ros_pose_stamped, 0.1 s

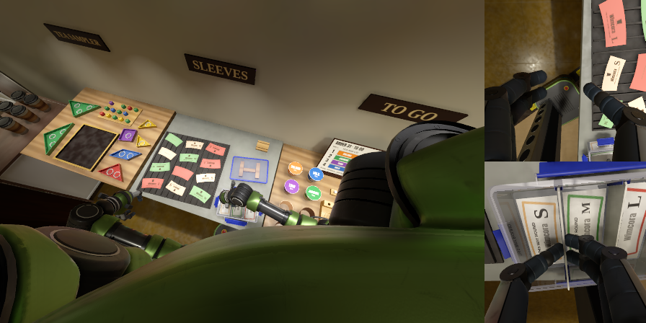R 258 7 60, -3 -5 -100, -39 -92 6, 0, tips 0 -8 145, 12 6 146, -12 6 146. L 314 421 217, 9 13 -99, 80 -61 -1, 45, tips 0 32 145, 12 -31 146, -12 -30 147. Base. Camera 90 -13 954, 40 -10 -91, -23 -97 0
right_pose: {position: {x: 0.2585, y: 0.0068, z: 0.0597}, orientation: {x: 0.979, y: -0.200, z: -0.010, w: 0.026}}
right_gripper: {position: 0.0000}
right_thumb: {thumb_x: 0.0000, thumb_y: -0.0085, thumb_z: 0.1446}
right_index: {index_x: 0.0115, index_y: 0.0064, index_z: 0.1461}
right_middle: {middle_x: -0.0115, middle_y: 0.0061, middle_z: 0.1463}
left_pose: {position: {x: 0.3137, y: 0.4206, z: 0.2167}, orientation: {x: -0.893, y: -0.442, z: -0.067, w: 0.039}}
left_gripper: {position: 0.0450}
left_thumb: {thumb_x: 0.0000, thumb_y: 0.0316, thumb_z: 0.1453}
left_index: {index_x: 0.0115, index_y: -0.0307, index_z: 0.1465}
left_middle: {middle_x: -0.0115, middle_y: -0.0303, middle_z: 0.1465}
base: {forward: 0.0000, left: 0.0000, turn_left: 0.000}

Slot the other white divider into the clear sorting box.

right_pose: {position: {x: 0.2581, y: 0.0073, z: 0.0461}, orientation: {x: 0.979, y: -0.200, z: -0.010, w: 0.026}}
right_thumb: {thumb_x: 0.0000, thumb_y: 0.0002, thumb_z: 0.1402}
right_index: {index_x: 0.0115, index_y: -0.0012, index_z: 0.1425}
right_middle: {middle_x: -0.0115, middle_y: -0.0028, middle_z: 0.1423}
left_gripper: {position: 0.0455}
left_thumb: {thumb_x: 0.0000, thumb_y: 0.0325, thumb_z: 0.1455}
left_index: {index_x: 0.0115, index_y: -0.0307, index_z: 0.1466}
left_middle: {middle_x: -0.0115, middle_y: -0.0307, middle_z: 0.1466}
base: {forward: 0.0001, left: 0.0001, turn_left: 0.000}
